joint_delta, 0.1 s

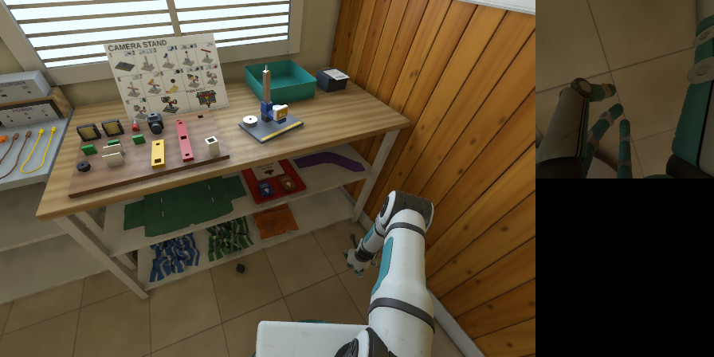R joints 24 83 84 4 0 108, 548 -214 210, 19 -9 -98, -71 -70 -8, 108, tips 0 -35 147, 114 -37 127, 68 95 130, -20 28 146, -10 -3 147. Torso joints 374. Base. Camera 23 188 1323, 70 3 -71, 4 -100 0

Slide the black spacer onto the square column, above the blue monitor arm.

R485498509377469577501t500500500i498501502m500500500r500500500l500500500 B500500500
